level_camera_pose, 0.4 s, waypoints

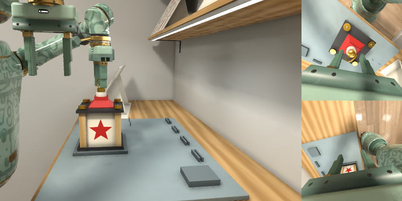R -201 30 477, 0 100 0, -99 0 -16, 55. L -166 92 790, 0 100 0, -48 0 88, 50. Base. Camera 322, 0 18 98, 100 -2 0
R450507369500600500401500484055 L458523447500600500452500588050 B500500500

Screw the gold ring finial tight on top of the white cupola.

L459523447500600500403500523050
